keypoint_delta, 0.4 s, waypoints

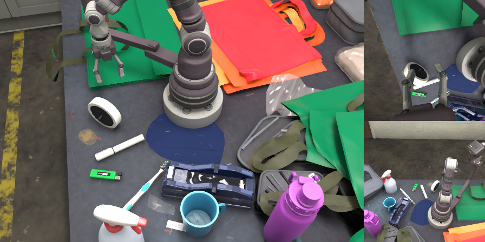R -187 645 635, 0 100 0, 93 0 36, 46. Camera 777, 0 80 60, 100 0 0

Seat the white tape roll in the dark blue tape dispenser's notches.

R487500461520500472480501527
